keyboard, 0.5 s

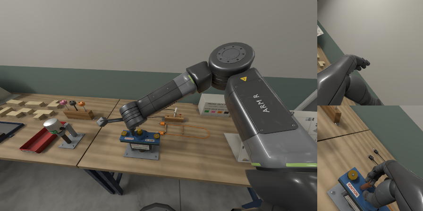R -126 433 332, -3 100 -4, -26 3 96, 18, tips 15 30 124, 23 63 125, 7 64 125, -10 40 66, -21 40 59. L -263 -19 187, 50 8 86, 84 19 -50, 96, tips 15 12 123, 21 -106 124, 4 -106 125, -13 -107 122, -28 -104 102. Base. Head -15 38. Camera 1429, 0 63 78, 100 -1 0

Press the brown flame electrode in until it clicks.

R> a1 r30 i1 l1 x7 thumb 0 3 0 index 0 -4 0 middle 0 -6 0
